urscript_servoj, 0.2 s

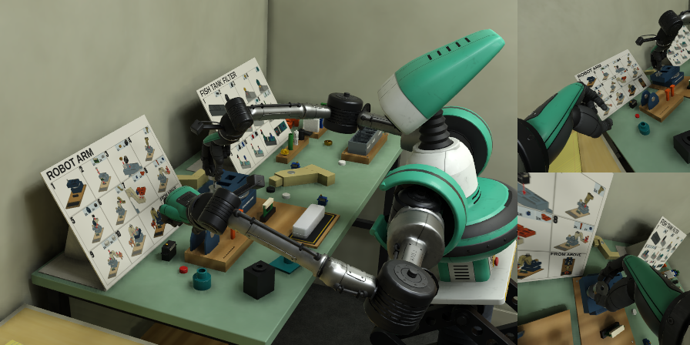R joints 111 6 -82 68 54 -103 93, 648 -1 146, 3 1 -100, 78 -62 1, 26, tips 14 25 125, 23 64 125, 6 66 126, -10 43 56, -22 42 51. L joints 111 103 -78 103 134 -56 -24, 491 409 235, 26 -46 -85, -86 30 -42, 9, tips 15 -30 124, 15 -64 125, 6 -43 74, -9 -40 66, -21 -39 60. Torso joints 144. Base. Camera -121 1502 910, 36 -84 -41, -92 -40 2
servoj([1.9325, 0.1062, -1.4367, 1.1849, 0.9379, -1.8017, 1.6318]) # right
rq_move(187) # right
set_thumb([0.014, 0.025, 0.125]) # right
set_index([0.023, 0.064, 0.125]) # right
set_middle([0.006, 0.066, 0.126]) # right
set_ring([-0.010, 0.043, 0.056]) # right
set_little([-0.022, 0.042, 0.051]) # right
servoj([1.9453, 1.7955, -1.3664, 1.7896, 2.3326, -0.9847, -0.4104]) # left
rq_move(231) # left
set_thumb([0.015, -0.030, 0.124]) # left
set_index([0.015, -0.064, 0.125]) # left
set_middle([0.006, -0.043, 0.074]) # left
set_ring([-0.009, -0.040, 0.066]) # left
set_little([-0.021, -0.039, 0.060]) # left
set_torso([0.144])
set_base([0.000, 0.000, 0.0000])

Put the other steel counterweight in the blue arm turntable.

servoj([1.9265, 0.1074, -1.4390, 1.1868, 0.9346, -1.7980, 1.6345]) # right
rq_move(227) # right
set_thumb([0.015, 0.038, 0.122]) # right
set_index([0.023, 0.060, 0.124]) # right
set_middle([0.006, 0.058, 0.123]) # right
set_little([-0.021, 0.042, 0.051]) # right
rq_move(229) # left
set_thumb([0.015, -0.029, 0.124]) # left
set_ring([-0.010, -0.040, 0.066]) # left
